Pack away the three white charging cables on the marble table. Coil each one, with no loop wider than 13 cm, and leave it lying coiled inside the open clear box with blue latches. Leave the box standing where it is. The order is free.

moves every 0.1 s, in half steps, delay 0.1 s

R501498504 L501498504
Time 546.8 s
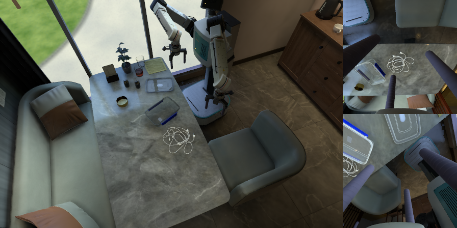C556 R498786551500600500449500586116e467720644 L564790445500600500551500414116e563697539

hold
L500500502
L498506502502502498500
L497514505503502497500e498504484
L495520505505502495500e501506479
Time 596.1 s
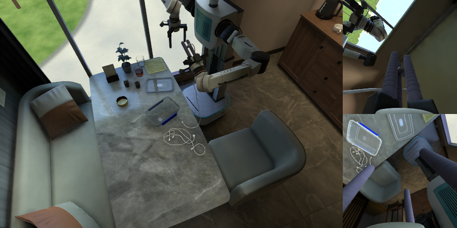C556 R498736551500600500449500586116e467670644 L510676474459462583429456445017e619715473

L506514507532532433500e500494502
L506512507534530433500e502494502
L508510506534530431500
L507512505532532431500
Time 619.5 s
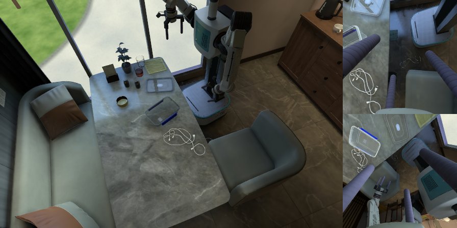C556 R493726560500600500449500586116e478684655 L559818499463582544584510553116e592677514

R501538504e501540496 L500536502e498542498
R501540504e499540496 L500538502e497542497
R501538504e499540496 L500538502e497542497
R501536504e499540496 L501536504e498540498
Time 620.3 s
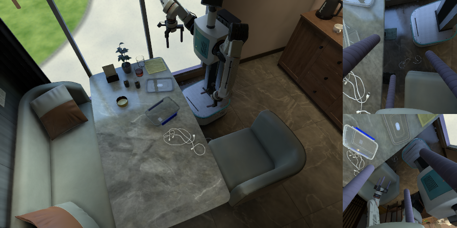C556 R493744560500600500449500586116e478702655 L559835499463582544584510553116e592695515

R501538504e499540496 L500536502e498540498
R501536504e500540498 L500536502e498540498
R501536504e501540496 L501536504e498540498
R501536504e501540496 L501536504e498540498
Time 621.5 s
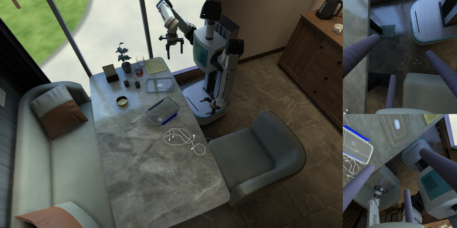C556 R493771560500600500449500586116e478728655 L559862499463582543584510553116e592722515

R501538504e500540498 L500536502e498540498
R501536504e502540498 L500536502e498540500
R501540504e500542498 L501540504e499542496
R501540504e500542498 L500540502e499542496
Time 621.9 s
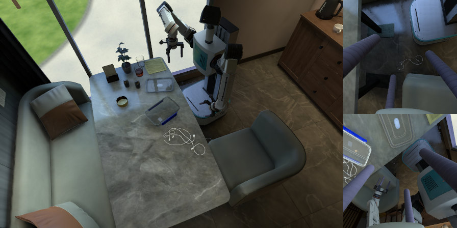C556 R493779560500600500449500586116e478737654 L559871499463582543584510553116e592731515

R500540502e499542496 L500538502e498542498
R500538502e501542496 L500536502e498542500
R501538504e500542498 L500538502e498542498
R503536503e500540498 L500538502e498542498
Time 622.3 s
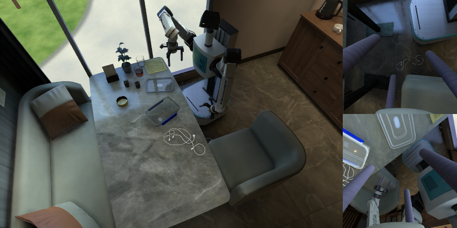C556 R492789560500600500449500586116e478747654 L559880499463582544584510553116e592740515

R501532504e502538498 L500532502e498538502
R500528502e505536497 L500526502e500534508
R501520504e503528497 L502520502e499528506
R501514504e502518498 L502514502e498518500
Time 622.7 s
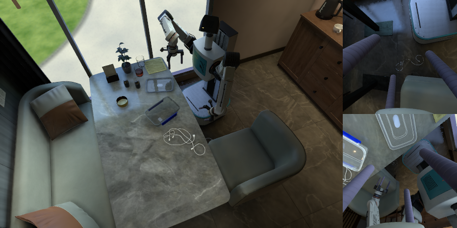C556 R493796560500600500449500586116e479755654 L559887499463582543584510553116e592748516

R500508502e499508496 L500506502e497510497
Le497504495
hold
hold
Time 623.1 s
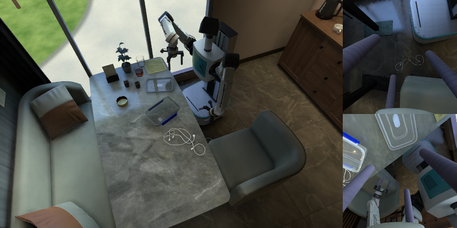C556 R493798560500600500449500586116e479757654 L559889499463582543584510553116e592750516

hold
R501500504 L500502502
R501510504e500514498 L500510502e500514498
R500526502e499530496 L500524502e500528500
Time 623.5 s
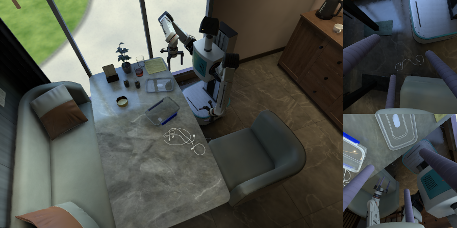C556 R493799560500600500449500586116e479757654 L559890499463582543584510553116e592750516

R500540502e499540496 L500538502e499540496
R500548502e496544499 L500548502e497546488
R501546504e496544499 L500548502e498546490
R501542504e498544498 L500542502e499544494
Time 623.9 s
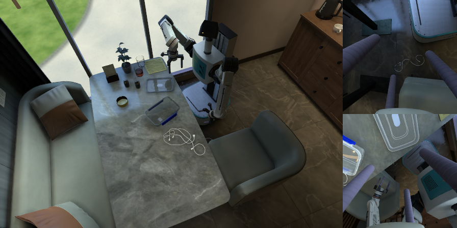C556 R493808560500600500449500586116e478765654 L559900499463582544584510553116e592758515

R501538504e500542498 L500538502e500542498
R500540502e499542496 L500538502e500542498
R500540502e499542496 L500538502e498542498
R500538502e500542498 L500538500e498542498
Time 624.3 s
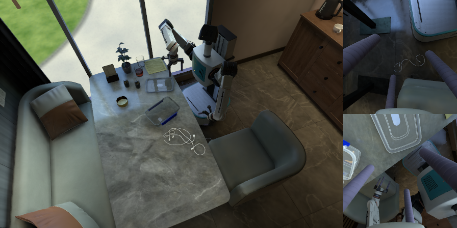C556 R493818560500600500449500586116e478774654 L559909499463582544584510553116e592768514

R501538504e500540498 L500538502e500542498
R503532503e503538497 L500532502e499538504
R500520502e505530497 L500518502e498528511
R500506502 Le497512507
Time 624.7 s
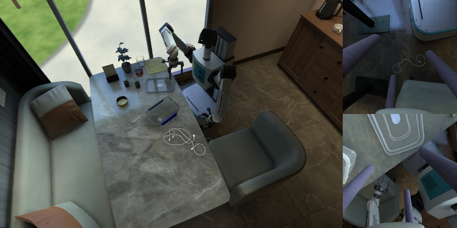C556 R493826560500600500449500586116e478783654 L559917499463582544584510553116e592776515

hold
hold
hold
hold
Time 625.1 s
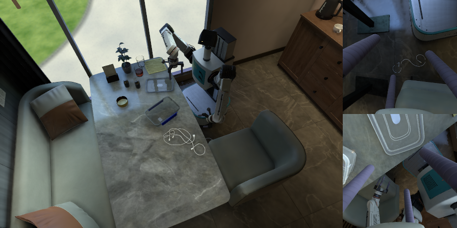C556 R493826560500600500449500586116e479785654 L559917499463582543584510553116e592778516

L499508504e488506492
L497522507498502500500e474512485
L493546514494506499500e453520472
L488566519491508498500e437532459
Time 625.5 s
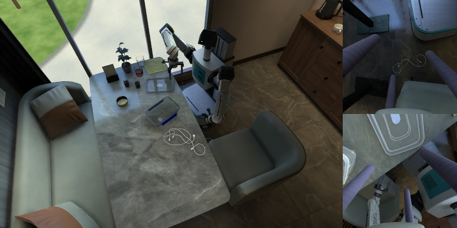C556 R493826560500600500449500586116e479785654 L558921500463582543585511552116e589779515

L485584524491510498500e451544446
L483594526489512498500e475556434
L482598529489512498500e488564429
L483596526489512498500
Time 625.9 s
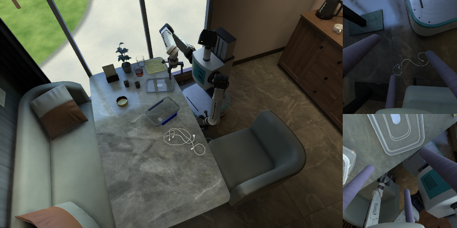C556 R493826560500600500449500586116e479785654 L555941505468586541589512544116e580788503

L484596522489512498500
L485598516489512498500
L487598507489512498500
L489598498490512500500
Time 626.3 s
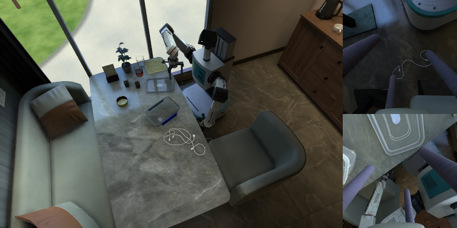C556 R493826560500600500449500586116e479785654 L551963509473589538593514534116e579806487

L490596494490510502500
L492592492490510502500
L493588489492510502500
L494584491492510502500
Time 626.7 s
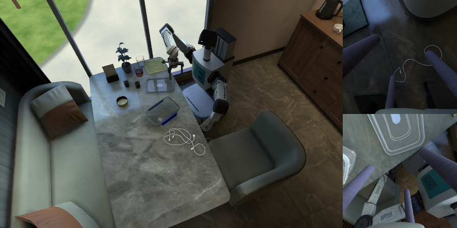C556 R493826560500600500449500586116e479785654 L549985508476591534596516524116e582828475

L494582491492510502500
L494580491492508502500
L494580491492508502500
L494580491494510501500
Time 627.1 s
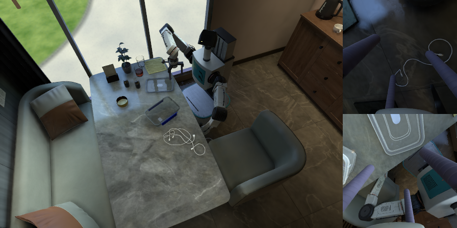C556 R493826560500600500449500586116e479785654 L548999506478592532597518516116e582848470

L492580492494510501500
L492578492492510502500
L494574491492508502500
L494562493494506501500
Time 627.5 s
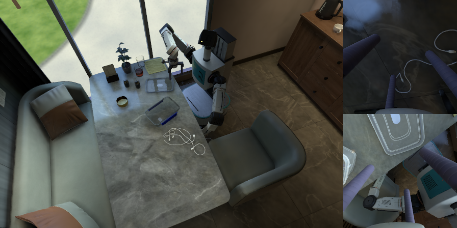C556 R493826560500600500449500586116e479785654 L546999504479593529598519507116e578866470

L497542497496504501500
L498520498498504500500
hold
L500498500
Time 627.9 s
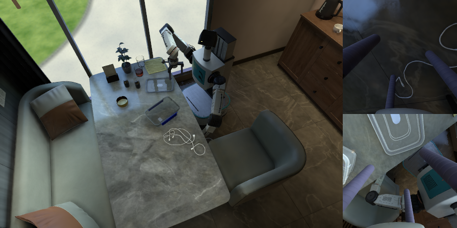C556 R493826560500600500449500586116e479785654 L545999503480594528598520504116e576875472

hold
hold
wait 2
L502498498
L501498496
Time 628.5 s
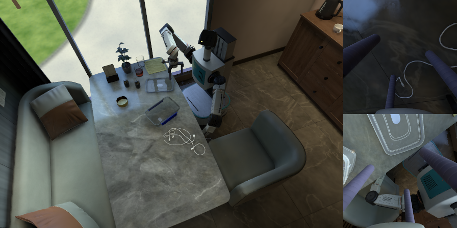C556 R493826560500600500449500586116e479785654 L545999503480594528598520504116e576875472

hold
hold
hold
L499502496498498500474
L496508491496496501460
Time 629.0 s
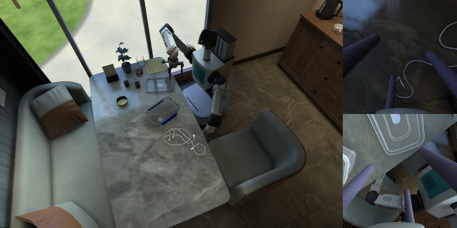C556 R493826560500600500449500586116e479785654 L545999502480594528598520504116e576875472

L490520482492492500460
L486530474487490499462
L484538467485488499500
L481540459485484499485
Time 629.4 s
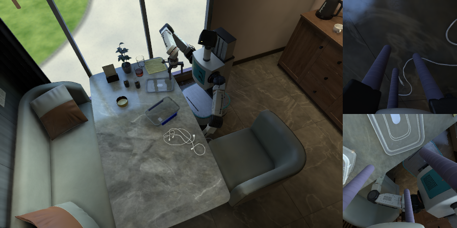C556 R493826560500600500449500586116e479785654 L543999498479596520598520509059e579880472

L482536455485484499500
L483528451489484498500
L484518446493484497500
L481508445495484497500
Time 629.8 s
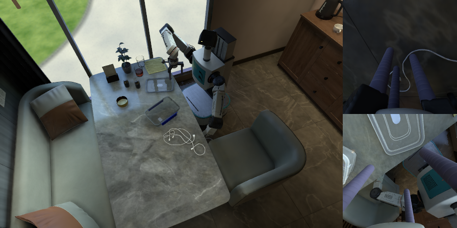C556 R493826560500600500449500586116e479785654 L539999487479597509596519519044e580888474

L483504442497484495500
L483504442499484494500
L481502445499486496500e411498531
L485500452499488496500e421502532
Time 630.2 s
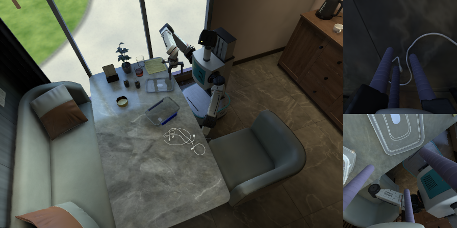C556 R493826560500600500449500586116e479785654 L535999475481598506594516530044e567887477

L488498466499492496500
L496500482499494496500
L498498492
L502498498498500500500
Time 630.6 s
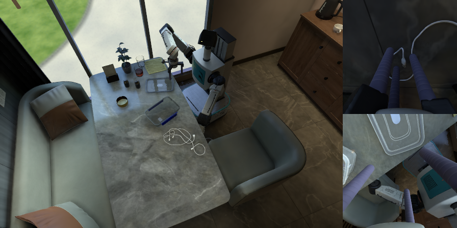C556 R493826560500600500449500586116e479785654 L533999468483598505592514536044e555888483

hold
hold
L505502493498508490495
L508508482494514481489
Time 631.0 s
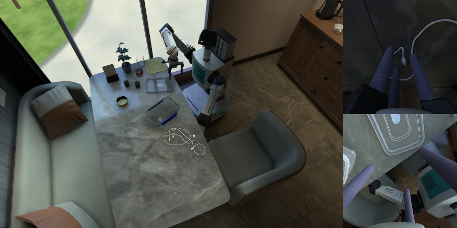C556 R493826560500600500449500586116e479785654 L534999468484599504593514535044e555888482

L503508477491518479500
L505510478492516481500
L503510487495510487500
L501512496
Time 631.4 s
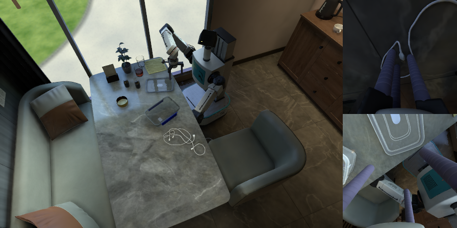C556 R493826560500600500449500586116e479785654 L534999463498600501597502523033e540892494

L500514500
L502514500
hold
L500500502
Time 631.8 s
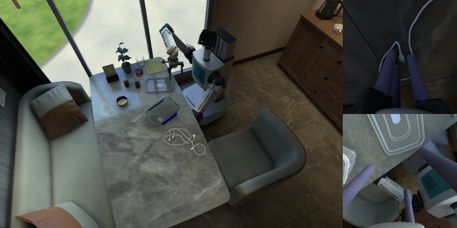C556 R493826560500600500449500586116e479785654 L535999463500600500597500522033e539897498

hold
hold
L502498500500500500493
L502500500
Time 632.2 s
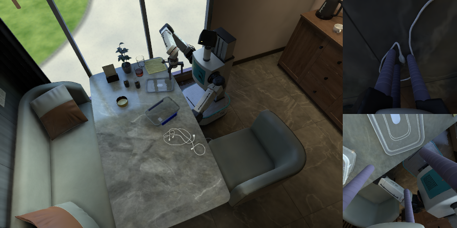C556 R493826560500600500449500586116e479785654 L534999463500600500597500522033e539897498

hold
L502500502
L502500502
L502502500
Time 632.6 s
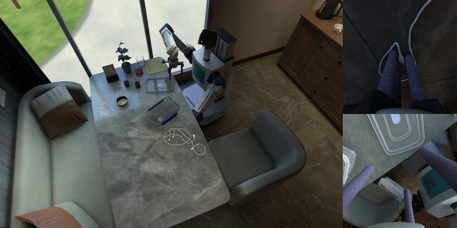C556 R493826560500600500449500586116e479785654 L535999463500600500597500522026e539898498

L500502500
L500502502
hold
hold
L500500500500500500496
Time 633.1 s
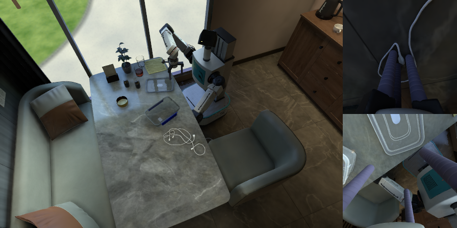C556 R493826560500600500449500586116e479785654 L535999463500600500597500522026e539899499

L500502500500500500490
L500502500498500500494
R500498502
hold
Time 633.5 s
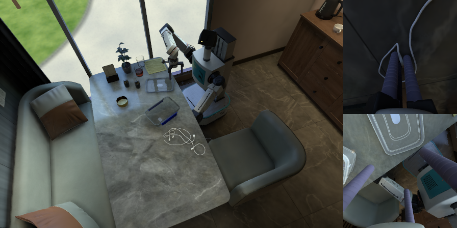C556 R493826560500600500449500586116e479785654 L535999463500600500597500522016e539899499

hold
L505502503500502500497
hold
hold
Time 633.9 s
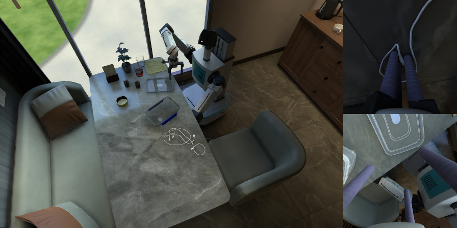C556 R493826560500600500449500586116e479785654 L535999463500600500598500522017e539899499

L500502502
hold
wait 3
L500502502500500500495
hold
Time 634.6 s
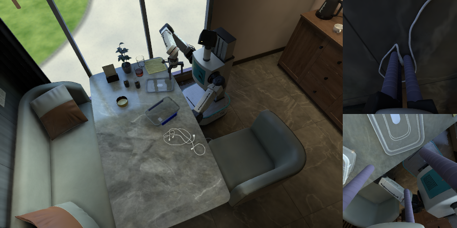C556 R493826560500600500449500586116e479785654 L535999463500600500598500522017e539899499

L500502500
hold
hold
L500502500
L500502500500500500496
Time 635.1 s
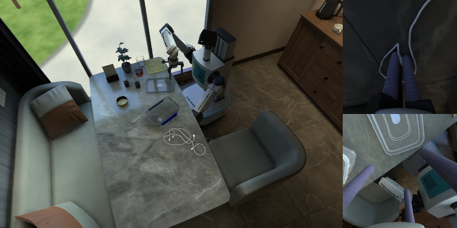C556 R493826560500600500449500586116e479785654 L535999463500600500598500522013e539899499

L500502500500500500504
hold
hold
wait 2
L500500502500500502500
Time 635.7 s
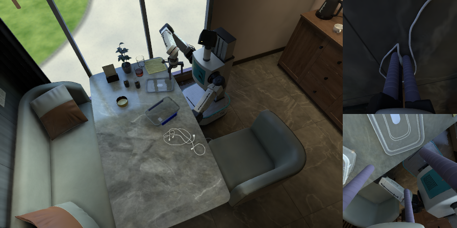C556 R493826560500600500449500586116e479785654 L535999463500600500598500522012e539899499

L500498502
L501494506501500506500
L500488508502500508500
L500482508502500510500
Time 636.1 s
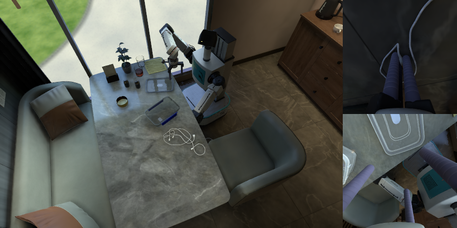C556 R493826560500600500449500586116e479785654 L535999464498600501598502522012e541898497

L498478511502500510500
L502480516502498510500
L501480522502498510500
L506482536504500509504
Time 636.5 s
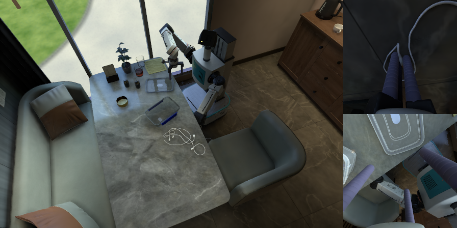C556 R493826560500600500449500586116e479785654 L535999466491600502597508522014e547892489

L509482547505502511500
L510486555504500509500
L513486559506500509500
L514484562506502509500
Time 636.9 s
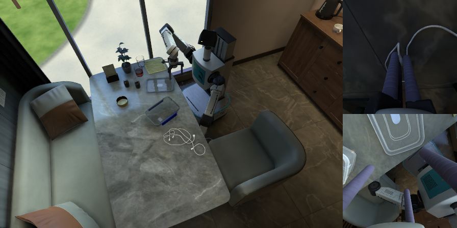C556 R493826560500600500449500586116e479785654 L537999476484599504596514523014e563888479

L514482562506500509500
L515478558506500507500
L519470555506500507500
L522462550507500505500
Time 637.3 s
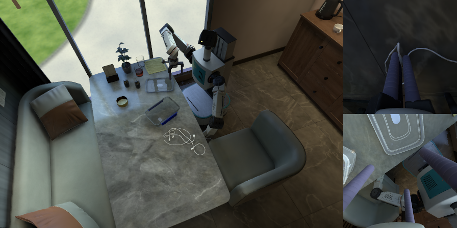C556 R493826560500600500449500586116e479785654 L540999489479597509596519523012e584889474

L525456546507502505500
L524456542507502503500
L523462536507500503500
L516472527506500501500
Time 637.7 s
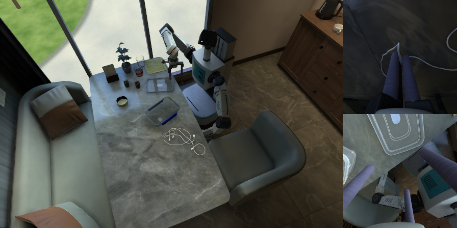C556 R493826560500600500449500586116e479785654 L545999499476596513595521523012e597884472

L510482518
L506490509502500500500
hold
hold
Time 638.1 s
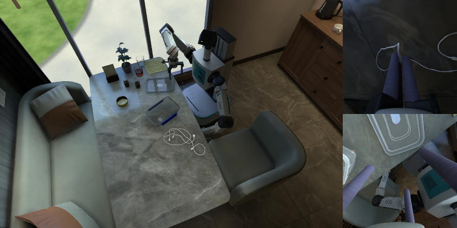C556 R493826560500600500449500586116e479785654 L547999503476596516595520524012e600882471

hold
hold
R500494502 L500494500
R500486502e500488498 L500486500e494488499
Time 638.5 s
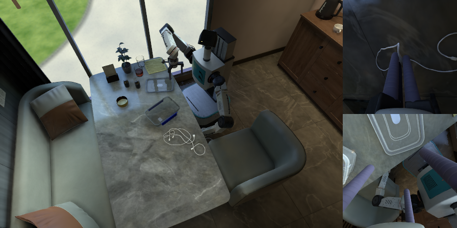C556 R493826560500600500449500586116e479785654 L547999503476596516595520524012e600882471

R501480504e498480498 L500480500e492480500
R501476504e498476498 L498474500e494476501
R500470502e497472497 L500470502e496472501
R500462502e499464496 L500462500e496464501
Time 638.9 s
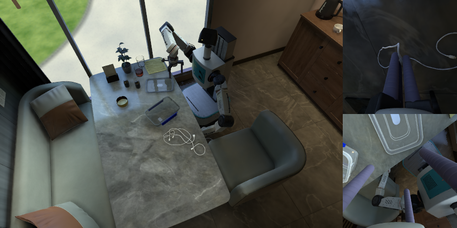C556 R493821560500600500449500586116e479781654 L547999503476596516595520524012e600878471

R501458504e500460498 L500456500e498460500
R501452504e502458498 L500450500e500454498
R500446502e505456495 L500446502e500450498
R500450502e503458495 L500450502e498454498
